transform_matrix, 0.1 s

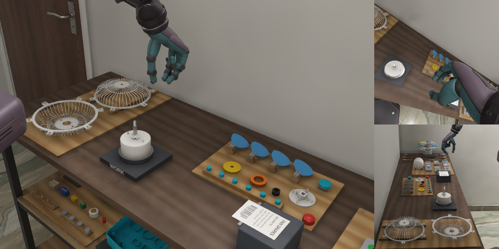R 382 -301 345, -18 12 -98, 83 -52 -22, 26, tips 15 27 124, 24 67 125, 6 68 125, -10 40 66, -22 40 60. Base. Camera -455 -595 751, 83 22 -52, 28 -96 3
matrix: 0.530 0.828 -0.184 0.382 0.848 -0.517 0.116 -0.301 0.001 -0.217 -0.976 0.345; gripper: 0.026; thumb: 0.015 0.027 0.124; index: 0.024 0.067 0.125; middle: 0.006 0.068 0.125; ring: -0.010 0.040 0.066; little: -0.022 0.040 0.060
base: 0.000 0.000 0.000

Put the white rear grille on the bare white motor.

matrix: 0.676 0.707 -0.208 0.426 0.737 -0.649 0.190 -0.245 0.000 -0.282 -0.959 0.349; gripper: 0.028; thumb: 0.015 0.026 0.124; index: 0.024 0.069 0.125; little: -0.021 0.040 0.059
